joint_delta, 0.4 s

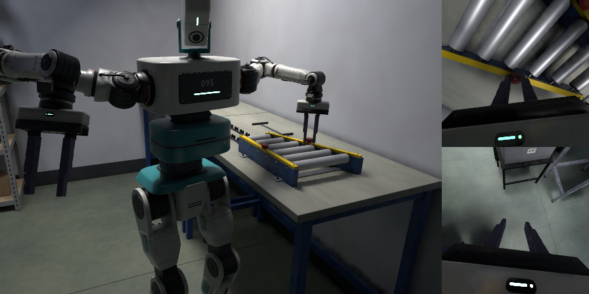R joints 51 112 -40 125 -94 81 55, 347 -526 217, 31 -29 -91, -57 -82 7, 52. L joints 86 133 -89 128 -89 86 -57, 152 528 95, 0 0 -100, -79 -61 0, 27. Torso joints 383. Base. Camera 1059 -604 523, -77 56 -32, 58 81 1

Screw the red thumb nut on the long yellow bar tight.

R501500496501499498501500 L509504494500496501108491 T501 B500500500
